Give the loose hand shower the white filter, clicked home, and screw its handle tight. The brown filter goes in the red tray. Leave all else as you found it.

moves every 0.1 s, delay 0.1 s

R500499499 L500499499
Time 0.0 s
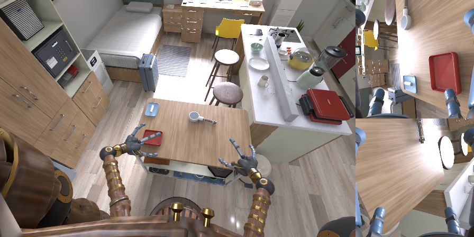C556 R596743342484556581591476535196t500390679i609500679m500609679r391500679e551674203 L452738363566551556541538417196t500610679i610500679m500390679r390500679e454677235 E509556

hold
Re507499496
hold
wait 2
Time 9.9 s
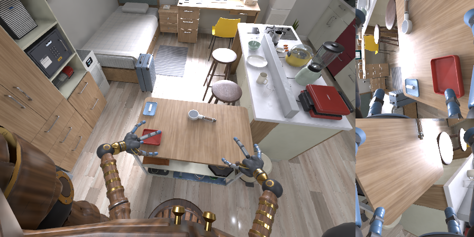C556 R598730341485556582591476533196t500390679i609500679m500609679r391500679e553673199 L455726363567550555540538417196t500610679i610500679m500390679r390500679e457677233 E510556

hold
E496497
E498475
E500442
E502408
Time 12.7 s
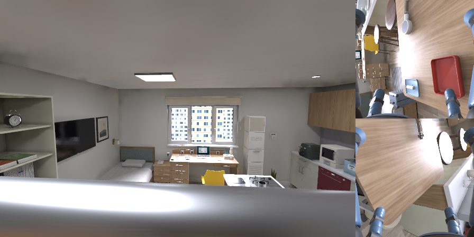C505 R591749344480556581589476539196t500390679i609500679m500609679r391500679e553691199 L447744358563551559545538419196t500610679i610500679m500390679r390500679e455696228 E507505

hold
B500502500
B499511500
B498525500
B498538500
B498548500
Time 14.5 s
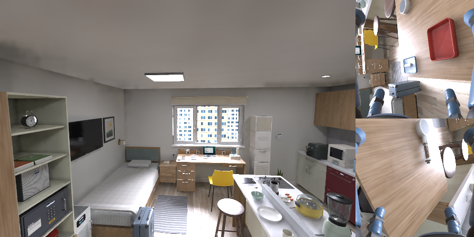C505 R591749344480556581589476539196t500390679i609500679m500609679r391500679e553691199 L446744358563551559545538419196t500610679i610500679m500390679r390500679e454696228 E507505

hold
hold
hold
hold
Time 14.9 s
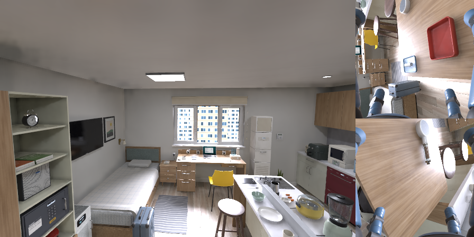C505 R591749344480556581589476539196t500390679i609500679m500609679r391500679e553691199 L447744358563551559545538419196t500610679i610500679m500390679r390500679e455696228 E507505

hold
Re500503499 L499499499e500503500
Le500506499
hold
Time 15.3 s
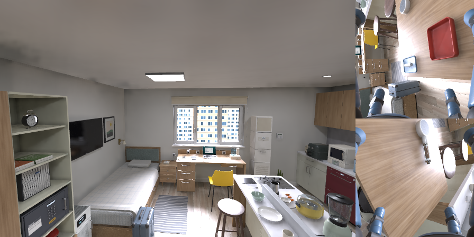C505 R591749344480556580589476539196t500390679i609500679m500609679r391500679e553692198 L447743358563551559545538419196t500610679i610500679m500390679r390500679e455696228 E507505

R500498499e499507499 Le501507500
Re499510499 Le501510500
Re499512499 L500499499e500513499
Re499512499 Le500512499
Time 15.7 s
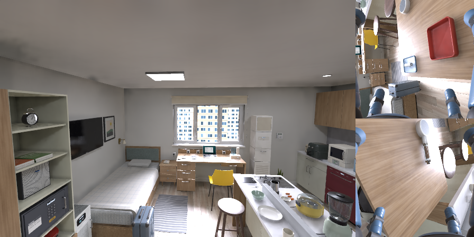C505 R591745344480556581589476538196t500390679i609500679m500609679r391500679e553692198 L447740358563551559545538419196t500610679i610500679m500390679r390500679e455696228 E507505

Re499513499 Le500514499
Re499514499 Le500515500
Re500516499 Le500516500
Re500517499 Le500517500
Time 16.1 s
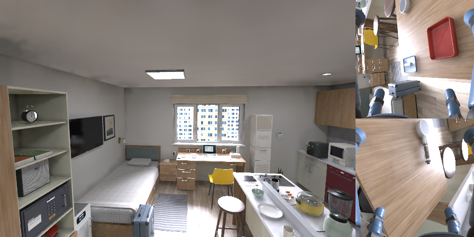C505 R591738344480556580589476539196t500390679i609500679m500609679r391500679e553692197 L446733358563551559545538419196t500610679i610500679m500390679r390500679e456696227 E507505

Re499518500 Le500519500
Re499519500 Le500520501
Re500520500 Le499521501
Re500521501 L500498499e499521502
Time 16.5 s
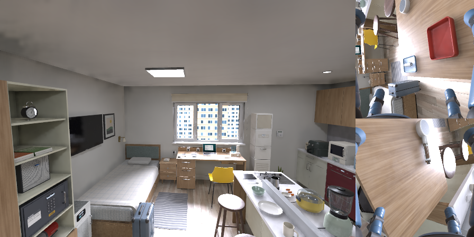C505 R591730344480556580589476538196t500390679i609500679m500609679r391500679e552692197 L447725358563551559545538419196t500610679i610500679m500390679r390500679e455697228 E507505

Re500521501 Le499521502
Re501521502 L500499499e498521503
Re501521502 Le498521503
Re501521502 Le498521503
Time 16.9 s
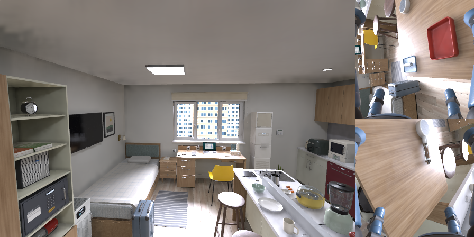C505 R591721344480556580589476539196t500390679i609500679m500609679r391500679e552692198 L447716358563551559545538419196t500610679i610500679m500390679r390500679e455697229 E507505

Re501521503 Le498521504
R500499499e501522504 Le497521504
Re502522504 Le497522505
Re502522504 Le497522505
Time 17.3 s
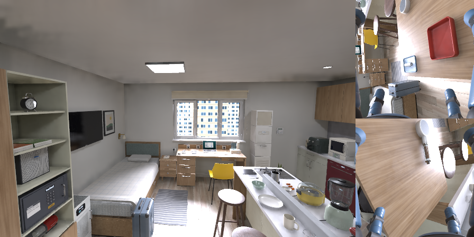C505 R591712344480556580589476538196t500390679i609500679m500609679r391500679e553693199 L447707358563551559545538419196t500610679i610500679m500390679r390500679e454697230 E507505

Re502522505 Le497522506
Re502523506 Le496522507
Re503523507 Le496522507
Re503523507 Le496522507
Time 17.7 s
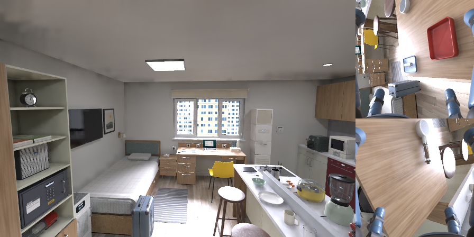C505 R591703344480556581589476538196t500390679i609500679m500609679r391500679e554693201 L447698358563551559545538419196t500610679i610500679m500390679r390500679e452698233 E507505

Re503523507 L500500499e496522508
R500500499e503523508 Le495522509
Re504523509 Le494522509
Re504523510 Le494522509
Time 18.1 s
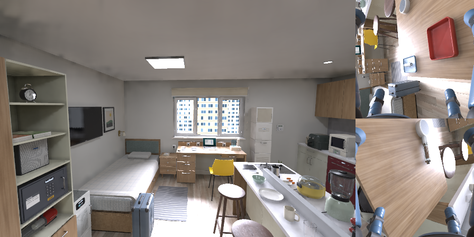C505 R591694344480556581589476538196t500390679i609500679m500609679r391500679e555694205 L447689358563551559545538419196t500610679i610500679m500390679r390500679e450698236 E507505

Re504524511 Le494522510
Re505524512 Le494522511
Re505523512 L500500499e494521511
Re505520511 Le494518510
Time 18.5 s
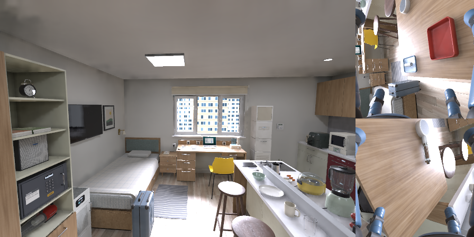C505 R591685344480556581589476538196t500390679i609500679m500609679r391500679e557696209 L447680358563551559545538419196t500610679i610500679m500390679r390500679e448699240 E507505

Re504516509 Le495515509
Re503513508 Le496512508
R500501499e503512507 Le496511506
Re503511507 Le496509506
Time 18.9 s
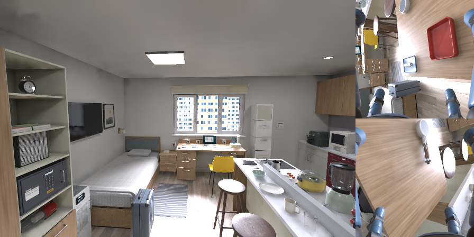C505 R591679343480556581589476538196t500390679i609500679m500609679r391500679e558696213 L447674358563551559545538419196t500610679i610500679m500390679r390500679e446698243 E507505

L500500499
Re502507505 Le498506504
hold
hold
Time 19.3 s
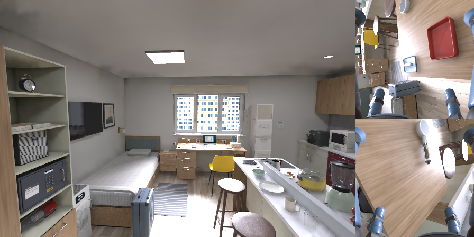C505 R591677344480556581589476538196t500390679i609500679m500609679r391500679e559696215 L447672358563551559545538419196t500610679i610500679m500390679r390500679e445698245 E507505

hold
hold
E500502
E498517
E495546
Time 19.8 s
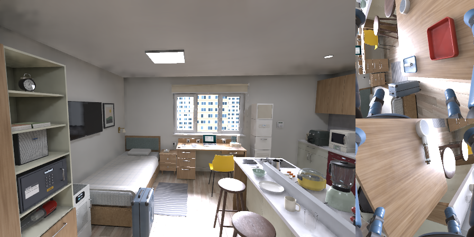C505 R591676344480556581589476539196t500390679i609500679m500609679r391500679e559696215 L447671358563550559545538419196t500610679i610500679m500390679r390500679e445698245 E507505

E491580
E488609
E486626
E486626
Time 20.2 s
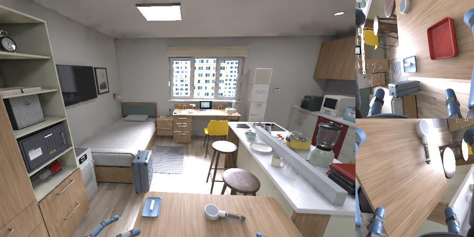C525 R587669346477556580588476542196t500390679i609500679m500609679r391500679e559688216 L442664355561550561548538421196t500610679i610500679m500390679r390500679e444690242 E505525

E488609
E492578
hold
hold
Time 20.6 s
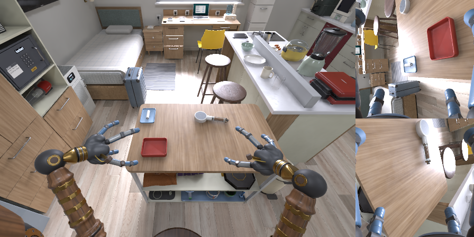C550 R582660352474556579586476546196t500390679i609500679m500609679r391500679e560679221 L436655354558550564551538423196t500610679i610500679m500390679r390500679e444681242 E502550

hold
hold
hold
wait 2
B503501499
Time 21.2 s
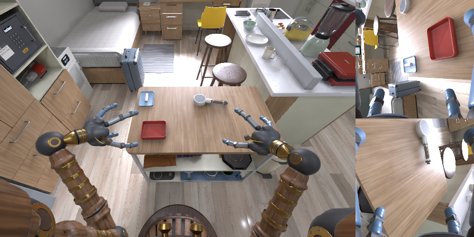C552 R581659353473556579586476546196t500390679i609500679m500609679r391500679e560678221 L436654355558550564551538423196t500610679i610500679m500390679r390500679e444680242 E502553

B512501496
B526502492
B538503489
B546503487
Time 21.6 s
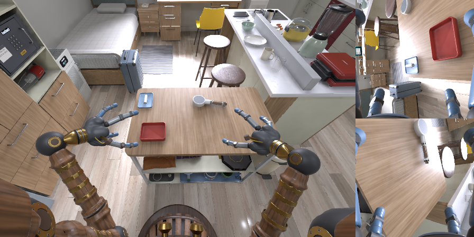C552 R581659354473555579586476546196t500390679i609500679m500609679r391500679e560679226 L436653356558550564551539423196t500610679i610500679m500390679r390500679e444681247 E502553

B547503486
B542503487
B532502490
R500497494 B518501494
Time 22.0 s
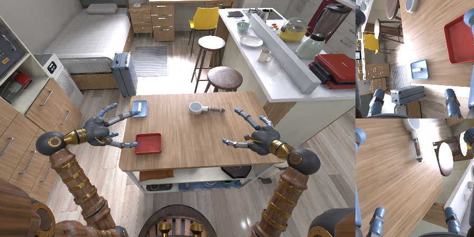C553 R581660352473556578586476546196t500390679i609500679m500609679r391500679e560678220 L436655354558551564551538423196t500610679i610500679m500390679r390500679e444680242 E502553

hold
hold
hold
hold
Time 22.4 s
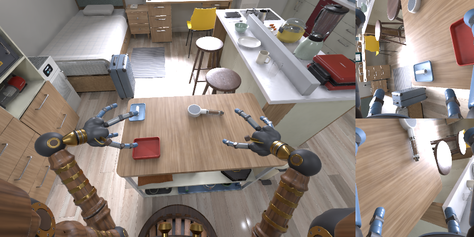C552 R581659352473556579586476546196t500390679i609500679m500609679r391500679e560678221 L436654354558550564551538423196t500610679i610500679m500390679r390500679e444680242 E502553

hold
hold
hold
hold
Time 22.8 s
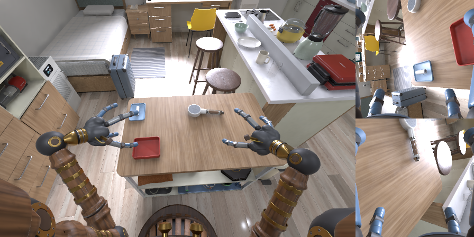C553 R581659352473556578586476546196t500390679i609500679m500609679r391500679e560678221 L436654355558551564551538423196t500610679i610500679m500390679r390500679e444680241 E502553

hold
hold
R497501504498500499500t500505500i495500500m500495500r505500500 L501500502502503503500t500495500i495500500m500505500r505500500
R492503510496500498500t500510500i490500500m500490500r510500500 L501500506505508506500t500489500i489500500m500511500r511500500
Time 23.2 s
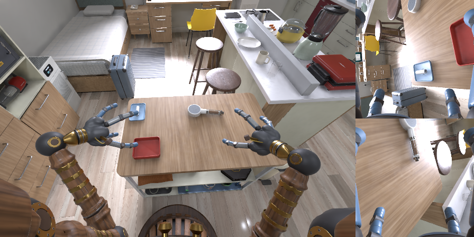C552 R581659353474556578586476546196t500391679i609500679m500609679r391500679e560679222 L436654355558551564551539423196t500610679i610500679m500390679r390500679e443680243 E502553

R485507520493501496500t500511500i489500500m500489500r511500500 L502499512509514511500t500489500i488500500m500512500r512500500
R478510528491501494500t500509500i489500500m500489500r511500500 L503499517513520516500t500491500i489500500m500511500r511500500
R474512535488501493500t500506500i489500500m500489500r511500500 L504500521518526519500t500494500i489500500m500511500r511500500
R471513538486501492500t500505500i489500500m500489500r511500500 L504500523521530520500t500495500i489500500m500511500r511500500
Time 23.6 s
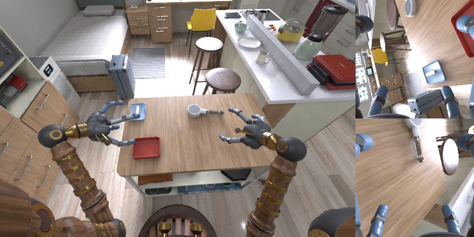C552 R574663362479566572584475548171t500404679i595500679m500595679r405500679e563680237 L437654361563553557521559422171t500596679i595500679m500405679r405500679e436680253 E502553

R470513538486501492500t500506500i489500500m500489500r511500500 L504499524523532520500t500494500i489500500m500511500r511500500
R471514538487501492500t500507500i489500500m500489500r511500500 L505499525524532519500t500493500i489500500m500511500r511500500
R471514539488500493500t500508500i489500500m500489500r511500500 L505499525524532517500t500492500i489500500m500511500r511500500
R470514540488500494500t500508500i496500500m500496500r504500500 L505499524525532516500t500492500i488500500m500511500r512500500
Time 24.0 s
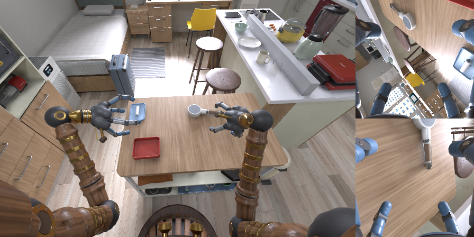C553 R561671379488581557582476552149t500412679i581500679m500581679r419500679e563679261 L440655371572555543468580450149t500588679i581500679m500419679r419500679e427677269 E502553

R469515541489500495500t500509500i496500500m500496500r504500500 L505499524526532514500t500491500i488500500m500512500r512500500
R468516543490499496500t500509500i496500500m500496500r504500500 L505499525527532513500t500491500i488500500m500512500r512500500
R467516544492498497500t500499500i495500500m500495500r505500500 L506499524527533511500t500491500i488500500m500512500r512500500
R467517545494498498500t500509499i480500498m500480498r520500498 L506499524528532509500t500491500i488500500m500512500r512500500e473482530
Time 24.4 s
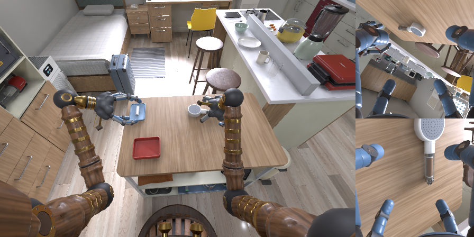C553 R547678397495591542580478556132t500423679i575500679m500575679r425500679e559672284 L442655382577557527439579507123t500576679i566500679m500434679r434500679e420670284 E502553

R467517545495497499500t500502500i499500500m500499500r501500500 L506498524528531507500t500490500i488500500m500512500r512500500e462480524
R469516542497497500500t500503500 L504499522526529506500t500488500i488500500m500512500r512500500e458477521
R474514535498497501500i509500500 L503499518522524504500t500488500i487500500m500513500r513500500e462477518
R480511528499498501500m500504500r496500500 L503499513517519502500t500488500i489500500m500511500r511500500e469479514
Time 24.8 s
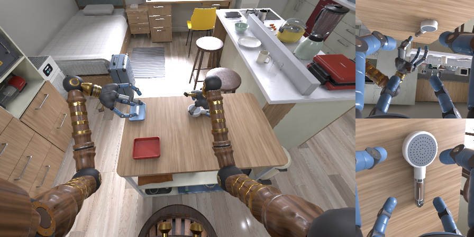C553 R533686415496594534577481561126t500426679i571500679m500571679r429500679e555663300 L444655391581558512449559563095t500563679i551500679m500448679r449500679e403661292 E502553

R487507519500498501500i502500500 L503498508512512501500t500487500i494500500m500506500r506500500e479485510
R492504510 L502498504507507500500t500487500i496500500m500504500r504500500e488491506
R497502503 L502499501503503500500t500497499i494500499m500506499r506500499e494495503
Lt500490496i482500494m500518494r518500494
